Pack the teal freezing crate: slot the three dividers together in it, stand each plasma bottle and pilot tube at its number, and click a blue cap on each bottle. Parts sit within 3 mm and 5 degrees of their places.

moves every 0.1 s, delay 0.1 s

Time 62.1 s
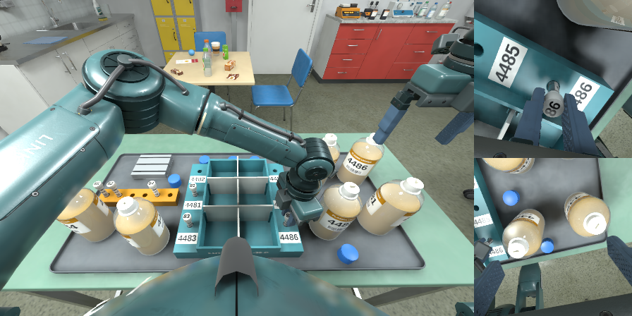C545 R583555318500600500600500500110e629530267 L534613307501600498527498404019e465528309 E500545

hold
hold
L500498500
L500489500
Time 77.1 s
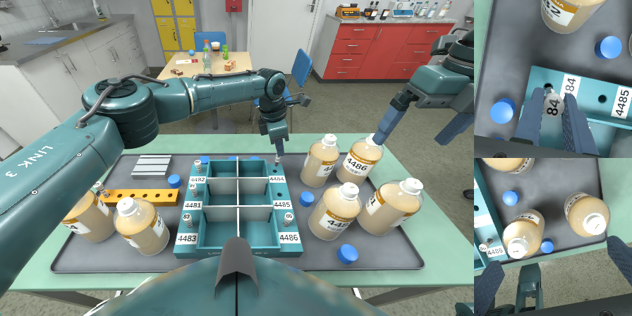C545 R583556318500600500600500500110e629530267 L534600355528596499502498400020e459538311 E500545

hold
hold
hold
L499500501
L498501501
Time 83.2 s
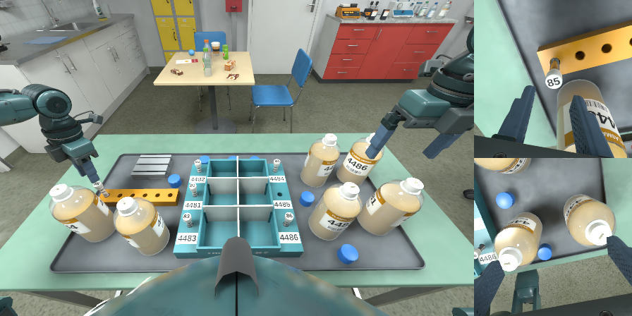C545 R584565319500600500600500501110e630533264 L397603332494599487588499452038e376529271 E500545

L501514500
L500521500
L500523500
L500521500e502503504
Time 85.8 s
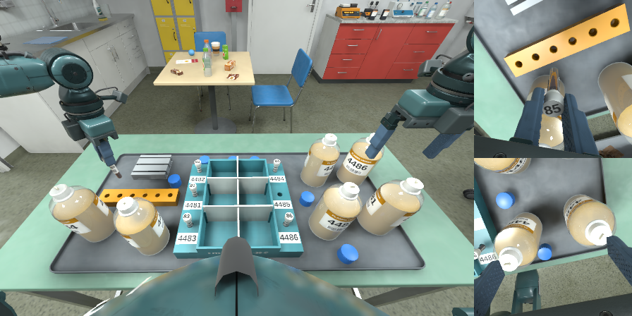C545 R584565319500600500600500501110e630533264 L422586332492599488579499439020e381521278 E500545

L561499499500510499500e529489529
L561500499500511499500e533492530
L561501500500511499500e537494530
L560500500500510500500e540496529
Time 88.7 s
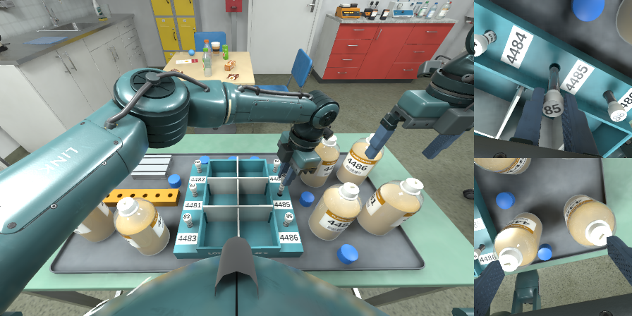C545 R584565319500600500600500501110e630533264 L533605331486599495527499404020e473532307 E500545

L500524500e503512499
L500520499e503508499
L500513500
L500506500
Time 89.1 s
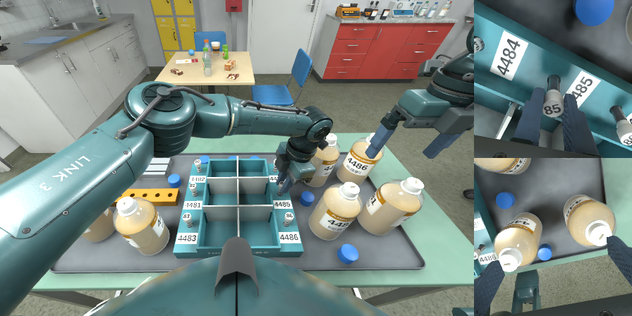C545 R584565319500600500600500501110e630533264 L533613331486599495527499404020e474537307 E500545

hold
hold
R500500500500500500460 L500501500500500500518
R500500500500500500460
R500500500500500500460
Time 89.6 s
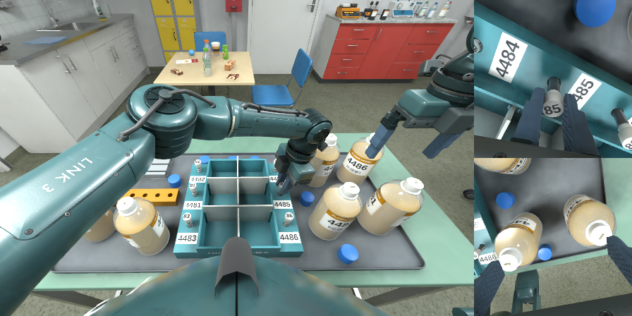C545 R584565319500600500600500501109e630533264 L533614331486599495527499404023e474537307 E500545

R500500500500500500460
R500500500500500500464
hold
hold
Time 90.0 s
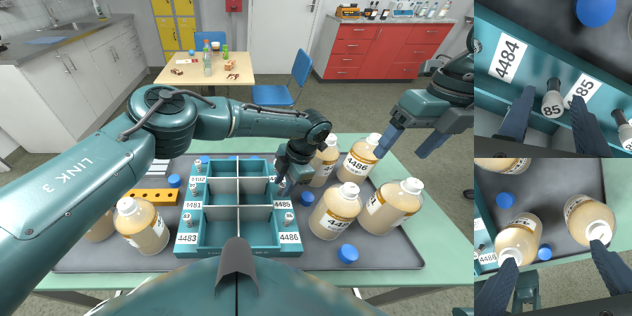C545 R584565319500600500600500501073e630533264 L533614331486599495527499404038e474538307 E500545

hold
hold
hold
L500495500
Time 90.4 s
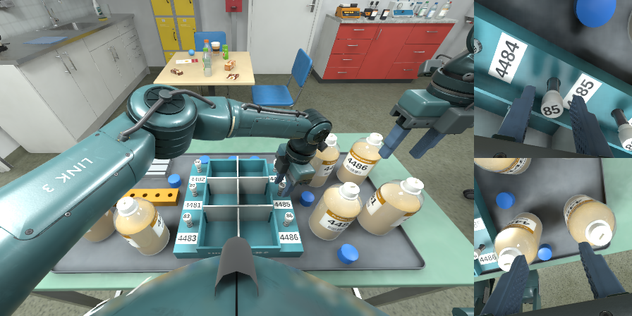C545 R584565319500600500600500501055e630533264 L533614331486599495527499404038e474538307 E500545

L500486500
R497498499 L497475499
R493496497 L491467499500499499500
R483497494 L478465498500495499500e472474508
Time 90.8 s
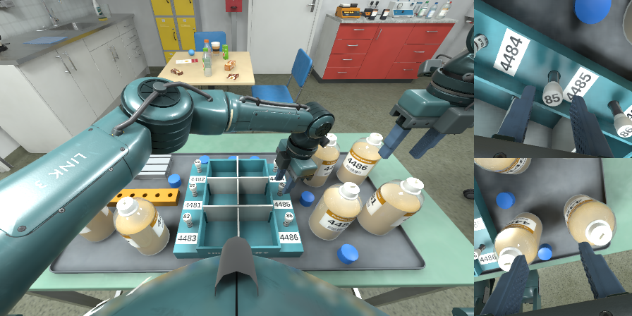C545 R584565319500600500600500501055e630533264 L533608331486599495527499404038e473534307 E500545

R472503489 L462467496500490499500e456470509
R465510487 L451472494500485499500e444472507
R464516486 L446476493500482498500e439475503
R471517488 L445479492500480498500e438477497
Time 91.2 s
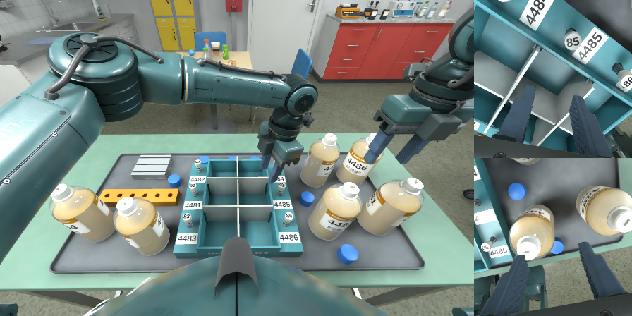C545 R573566315500600500600500501055e628533269 L518594329489599494540499409038e455522310 E500545

R482515492 L444481493501479498500
R491511496 L443482493501478499500
L443482493501479499500
L443482493501479499500e443486476
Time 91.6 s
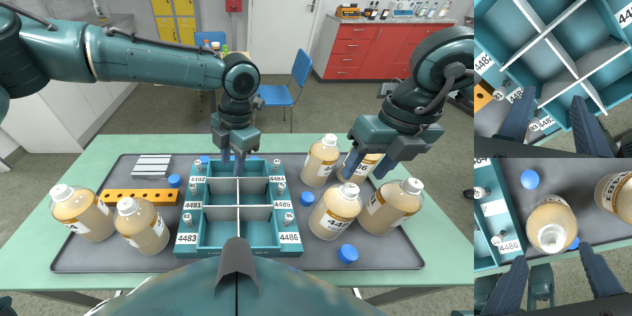C545 R565573311501600500600499501055e626534272 L494585326494600493566499425038e428514307 E500545

R500500500500499500500 L443481493501479499500
L443481494501479499500
L443482494501479499500
L443482494501479499500e454499461
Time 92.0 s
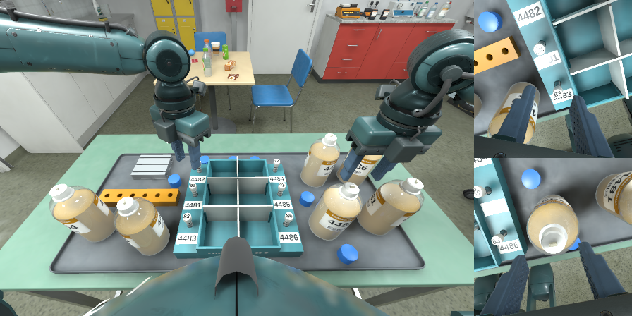C545 R564573311500600500600500502055e626534272 L470577323499600494586498449038e403510295 E500545

L443482494502479500500
L443482494502479500500
L442482494502479500500
L442486494501481501500
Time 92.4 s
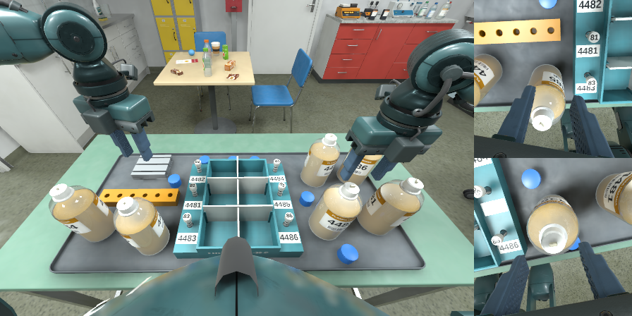C545 R564573311500600500600500502055e626534272 L445569320502600497598498478038e384511277 E500545

L445491494501486501500e476515463
L455499496500491501500
L471508497500496501500
L486511499
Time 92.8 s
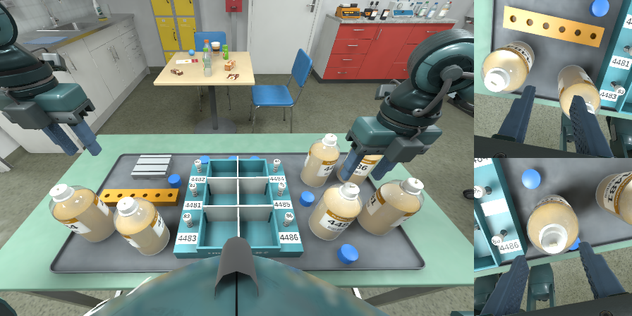C545 R564573311500600500600500502055e627534273 L423565318502600499600498500038e374518262 E500545

L495506500
hold
hold
R500506500
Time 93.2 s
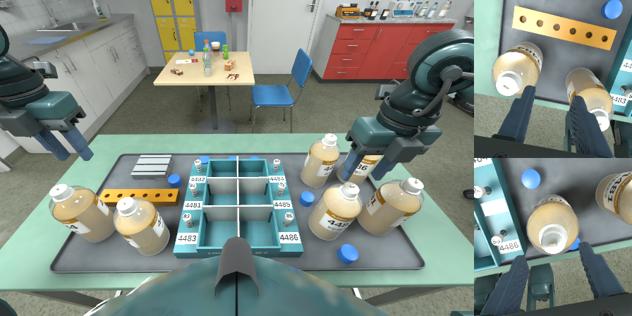C545 R564573311500600500600500502055e626534272 L419567317501600499600499501038e372521259 E500545

R500514501
R501521500
R501525500
R500523500
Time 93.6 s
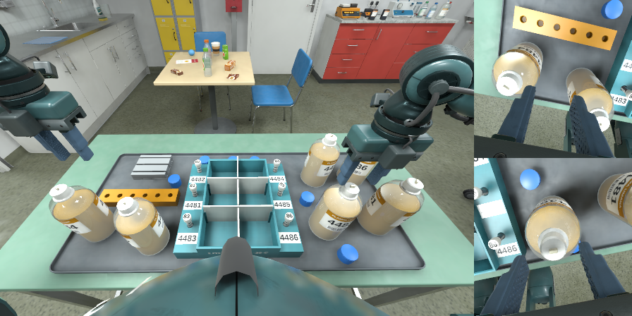C545 R564578311500600500600500502055e627536272 L419567317501600499600499501038e372521260 E500545

R500517500
R500509500
hold
hold
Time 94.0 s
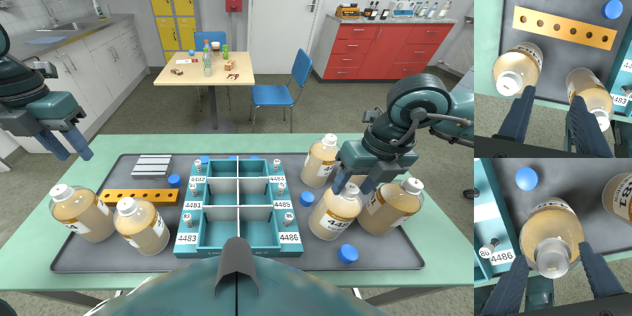C545 R565586311501600500600499502055e627538271 L419567317501600499600499501038e372521260 E500545

hold
R500499500500500500460
R500499500500500500460
R500500500500500500460
R500500500500500500460
R500500500500500500463
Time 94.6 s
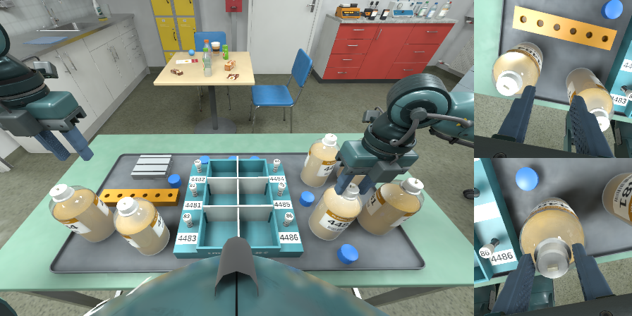C545 R565586311501600500600499502037e627538271 L419567317501600499600499501038e372521260 E500545

hold
R500495500
R500486500
R498470501
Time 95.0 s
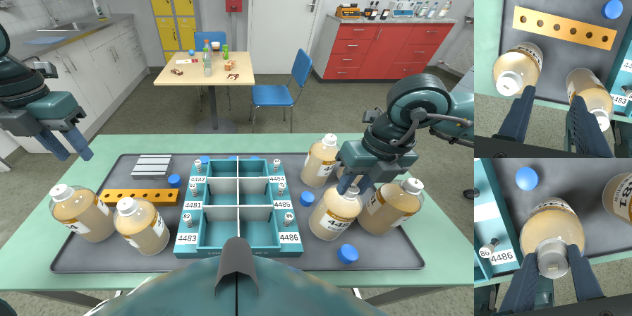C545 R565586311501600500600499502032e627538271 L419567317501600499600499501038e372521260 E500545

R494454500e496482507
R485444499e491478515
R474445498e483475524
R462455496
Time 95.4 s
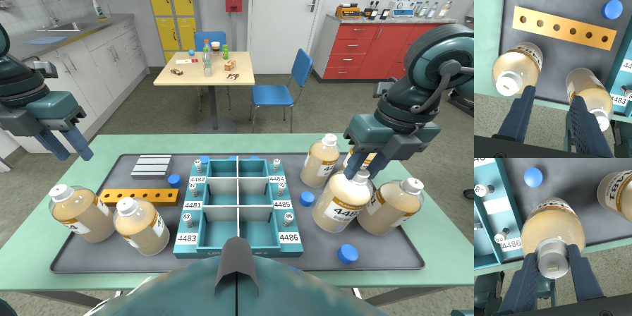C545 R562568311501600499600499502032e624532275 L419567317501600499600499501038e372521260 E500545

R451467495e470473533
R445479494e464470532
R442488494e459473531
R441494493e454478530
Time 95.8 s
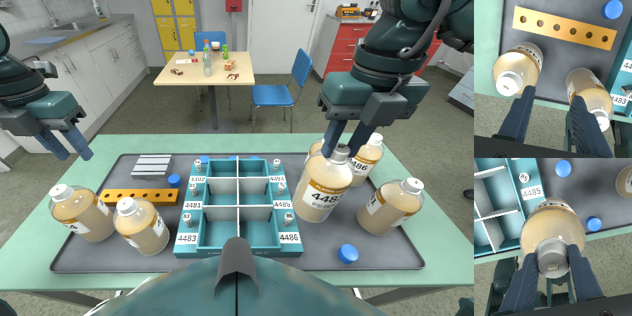C545 R542554309501600500600499502032e611520289 L419567317501600499600499501038e372521260 E500545

R440496493e450482528
R440497493e447486525
R440498493e445488521
R442501494e446491516
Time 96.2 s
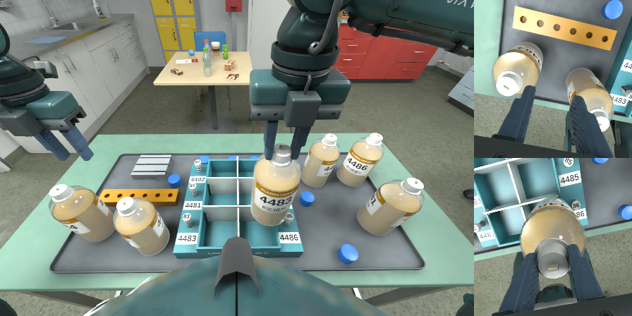C545 R516553306501600500600499502032e589512302 L419567317501600499600499501038e372521260 E500545

R445506494e448495512
R456511496e458500508
R473514498e475504505
R488511499e490505503
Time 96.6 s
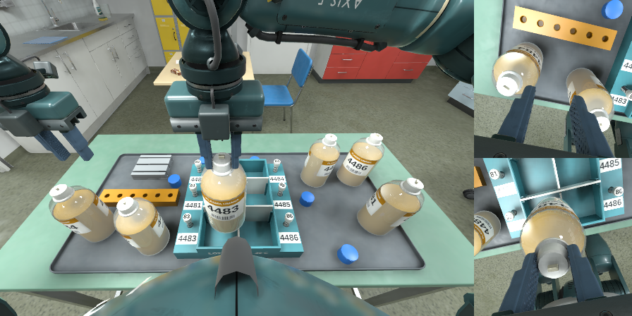C545 R493556303501600500600499502032e567510307 L419568317501600499600499501038e372521260 E500545

R497505500e497502501
Re501500500
hold
hold
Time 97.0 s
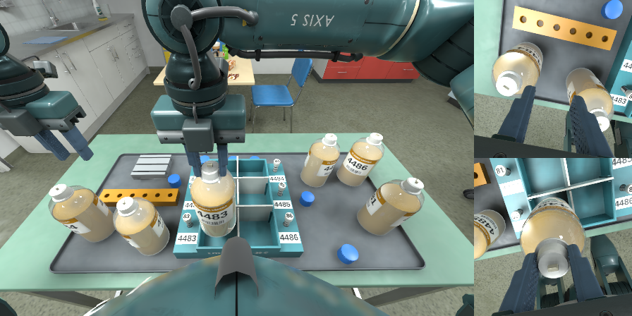C545 R490559303501600500600499502032e564511308 L419567317501600499600499501038e372521260 E500545

R500503500
R500509500
R500517500
R500523500
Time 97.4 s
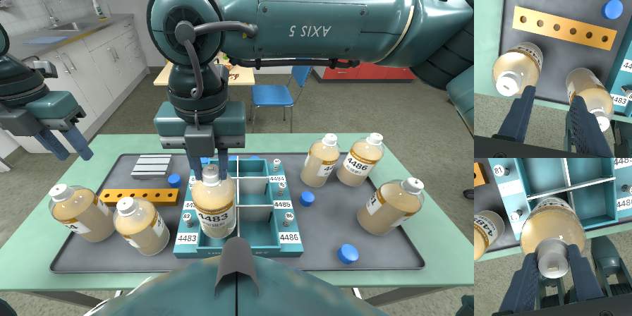C545 R490563303501600500600499502032e564512308 L419567317501600499600499501038e372521260 E500545

R501528499
R501529499
R500527500
R500523500
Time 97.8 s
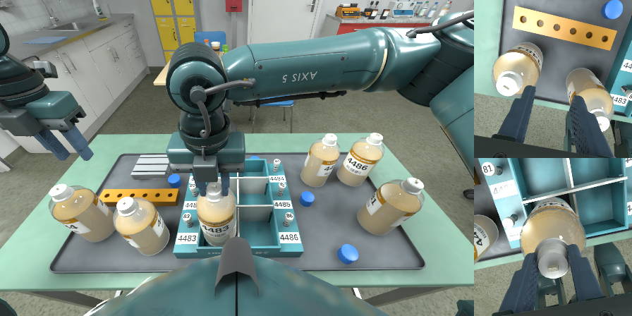C545 R490576303501600501600499502032e564519310 L419567317501600499600499501038e372521260 E500545

R500516499
R500508499
R500502500e500499500
R500500500e501499500
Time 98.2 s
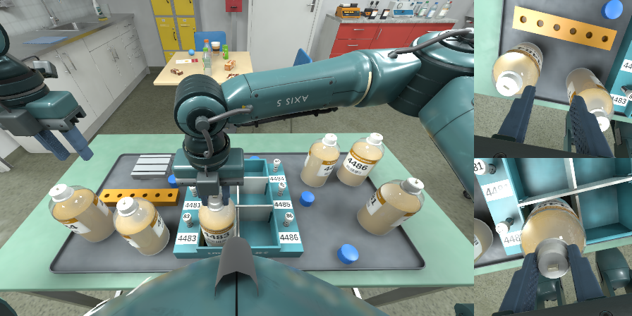C545 R490583303501600500600499502032e564523311 L419567317501600499600499501038e372521260 E500545

R500500500e500499500
R500500500e500499500
R500499500e500500500
Re501500500
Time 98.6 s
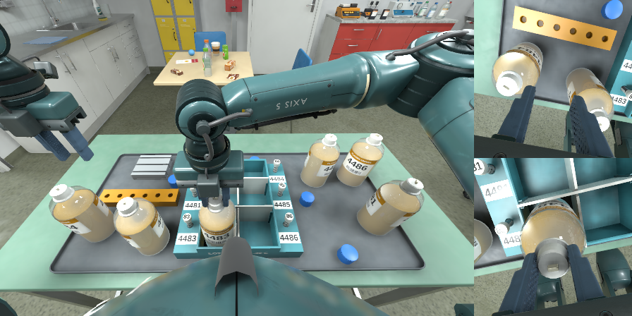C545 R490584303501600500600499502032e564523312 L419568317501600499600499501038e372521260 E500545

L500500500
hold
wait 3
R500501500500501500523
hold
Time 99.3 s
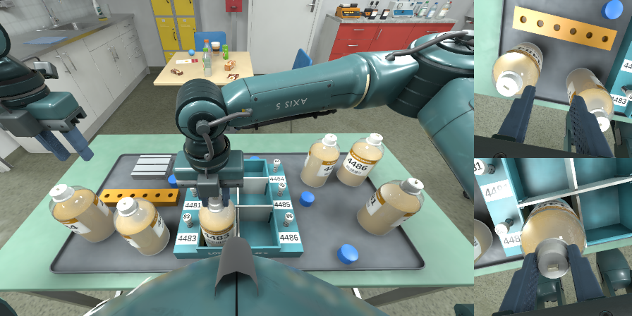C545 R490584303501600500600499502032e564523312 L419568318501600499600499501038e372521260 E500545

R500500499500500500500
hold
hold
hold
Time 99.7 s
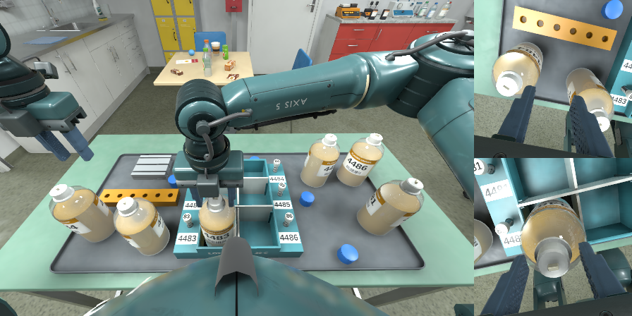C545 R490584303501600500600499501055e564523312 L419568318501600499600499501038e372521260 E500545

R500496500
R500487500
R502477502
R505469504
R515469510
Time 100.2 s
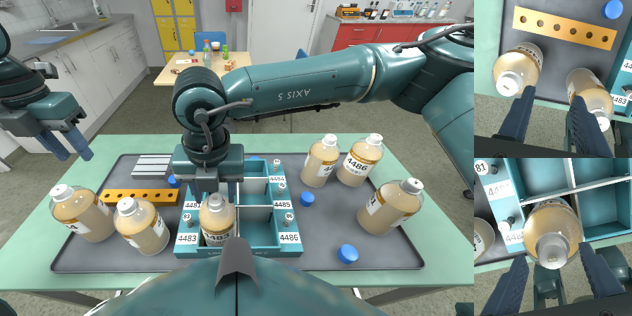C545 R490579303501600500600499501055e564521311 L419568318501600499600499501038e372521260 E500545

R530476520
R543484528e542496490
R549491532e546501488
R550496533e544506487
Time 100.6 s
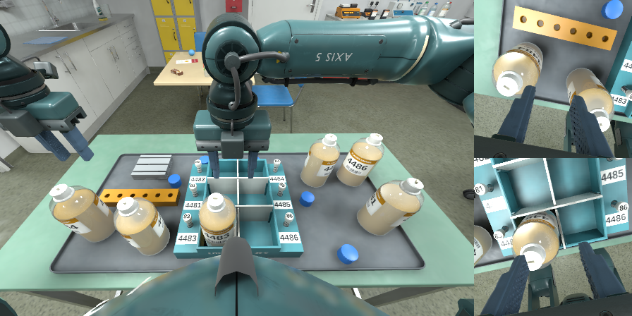C545 R502568311500600500600500501055e577517308 L419568318501600499600499501038e372521260 E500545

R550498534e540509486
R551499534e536507484
R551499534
R550498534
